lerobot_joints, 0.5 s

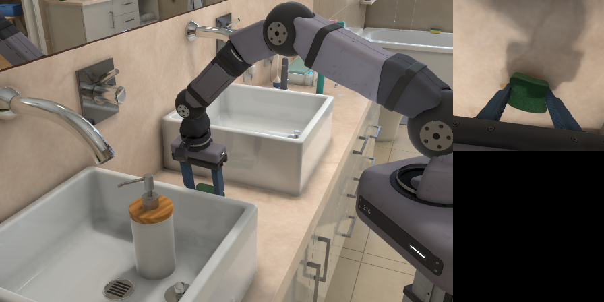R joints 58 61 74 -14 45 -89, 295 -469 860, -14 -11 -98, 65 -76 -1, 72. Torso joints 891. Camera 595 471 1473, -32 -84 -44, -93 36 -1
{"j1.pos": 58.2, "j2.pos": 61.3, "j3.pos": 73.6, "j4.pos": -14.2, "j5.pos": 44.7, "j6.pos": -88.9, "grip.pos": 56, "t1.pos": 891.2}

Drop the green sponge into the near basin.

{"j1.pos": 59.9, "j2.pos": 48.6, "j3.pos": 96.8, "j4.pos": -18.0, "j5.pos": 34.2, "j6.pos": -85.2, "grip.pos": 54, "t1.pos": 891.2}
